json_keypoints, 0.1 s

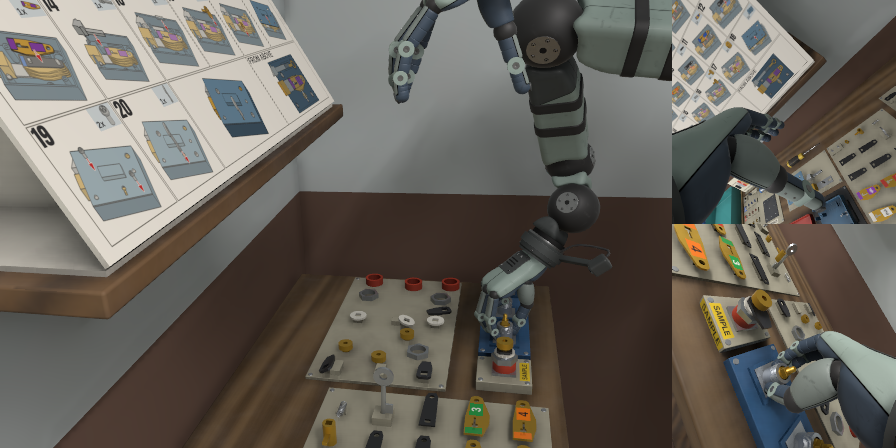R 393 -276 829, 4 1 -100, 96 27 4, 13, tips 12 27 103, 20 54 105, 5 51 104, -9 36 47. L 485 22 1234, 0 0 -100, -100 0 0, 81, tips 13 10 103, 18 -89 104, 3 -89 105, -11 -90 102. Base. Camera 536 586 1320, 10 -93 -34, -99 -9 -6
{"right": {"points": [388.3, -277.7, 949.2, 376.8, -280.3, 828.6, 408.4, -271.4, 829.9], "thumb": [12.4, 27.2, 103.0], "index": [19.5, 54.2, 105.0], "middle": [4.6, 51.0, 103.7], "ring": [-9.0, 35.9, 47.0]}, "left": {"points": [485.1, 22.3, 1353.6, 434.8, 22.4, 1233.6, 535.4, 22.4, 1233.5], "thumb": [12.6, 10.3, 103.3], "index": [17.7, -89.0, 104.3], "middle": [3.3, -89.5, 105.3], "ring": [-10.6, -90.1, 102.1]}, "base": [0.0, 0.0, 0.000]}

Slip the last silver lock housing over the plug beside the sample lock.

{"right": {"points": [388.3, -275.9, 937.7, 382.2, -277.6, 817.5, 401.4, -272.2, 818.1], "thumb": [15.7, 47.9, 95.2], "index": [17.9, 41.9, 101.0], "middle": [4.7, 43.7, 100.7], "ring": [-9.0, 35.9, 46.9]}, "left": {"points": [487.3, 21.5, 1353.1, 436.7, 21.8, 1233.3, 537.3, 21.7, 1233.0]}, "base": [0.2, -0.2, 0.000]}
